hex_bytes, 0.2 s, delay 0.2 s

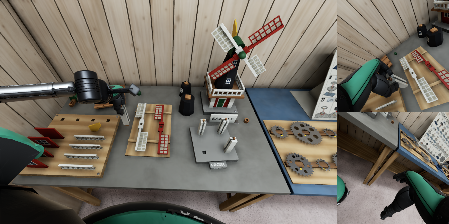R 462 659 -105, -1 100 1, 29 -1 96, 96, tips 15 -12 123, 21 106 124, 4 106 125, -13 107 122, -28 104 102. L -177 421 375, 0 100 1, 3 1 -100, 8, tips 15 -30 124, 16 -60 125, 7 -45 63, -10 -43 55, -22 -42 50. Base. Head 17 49. Camera 1456, 0 76 65, 100 0 0

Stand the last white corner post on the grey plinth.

800800800800800800000800800800800800800800800800800800800800800800A4D8AD83380E8047EFFFF800800800800800800800800800800800800800800800800800800800800
